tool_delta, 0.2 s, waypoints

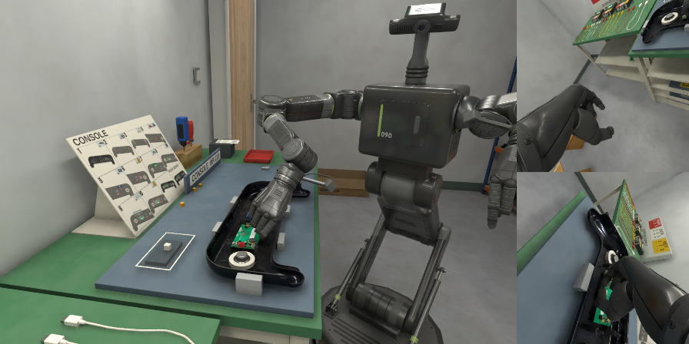R 13 393 669, -36 92 13, -34 0 -94, 0, tips 17 37 107, 19 55 108, 6 43 71, -10 41 62, -21 39 56. L 452 261 520, 0 100 0, 69 -1 72, 24, tips 15 -20 125, 15 -74 126, 6 -44 74, -10 -40 66, -21 -39 59. Base. Camera 428, 0 32 95, 100 -1 0

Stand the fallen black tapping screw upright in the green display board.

R492500480t500503499i500498499m500500500r500500500l500500500 L500500500500500500501t500500500i500500500m500500500r500500499l500500499 B500500500
